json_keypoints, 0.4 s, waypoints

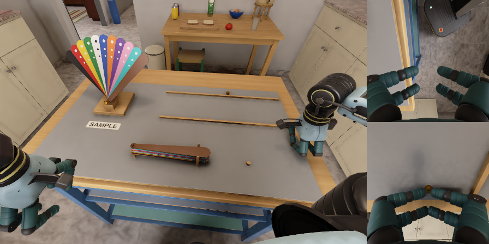R 248 -497 8, -9 -15 -98, 86 -50 0, 5, tips 19 -10 109, 19 12 108, -19 6 108, -19 -6 107. L 340 164 87, 0 0 -100, -86 51 0, 28, tips 19 22 109, 19 -22 108, -19 -22 109, -19 23 109. Head -24 48. Camera 124 -33 459, 62 -27 -74, -41 -91 0
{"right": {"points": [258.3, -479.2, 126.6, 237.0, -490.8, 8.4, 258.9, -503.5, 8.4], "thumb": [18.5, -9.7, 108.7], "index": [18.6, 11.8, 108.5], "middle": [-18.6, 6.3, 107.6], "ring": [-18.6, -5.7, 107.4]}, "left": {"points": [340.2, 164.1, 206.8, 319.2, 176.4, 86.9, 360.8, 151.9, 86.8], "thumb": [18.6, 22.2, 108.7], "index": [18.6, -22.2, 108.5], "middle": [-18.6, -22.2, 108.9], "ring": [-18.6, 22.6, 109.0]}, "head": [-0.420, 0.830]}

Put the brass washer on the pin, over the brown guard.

{"right": {"points": [269.1, -451.9, 174.0, 249.9, -465.0, 55.9, 267.2, -475.1, 55.9], "thumb": [18.5, -6.4, 106.8], "index": [18.6, 6.6, 105.9], "middle": [-18.6, 4.3, 106.6], "ring": [-18.6, -3.7, 106.4]}, "left": {"points": [340.2, 163.4, 207.0, 319.2, 175.7, 87.0, 360.8, 151.2, 86.9], "thumb": [18.6, 22.2, 108.8], "index": [18.6, -22.3, 108.4], "middle": [-18.6, -22.3, 108.8], "ring": [-18.6, 22.6, 108.9]}}
